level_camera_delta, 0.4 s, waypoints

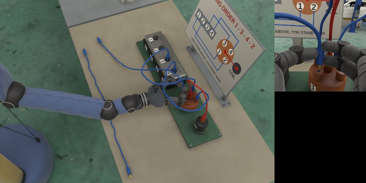R 205 1093 680, 95 0 31, 31 1 -95, 7, tips 0 -16 158, 15 11 161, -15 16 161. Base. Camera 1251, -1 85 52, 100 1 0

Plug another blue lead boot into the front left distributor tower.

R503512502500500500493t500511494i500489494m500489495 B500500500
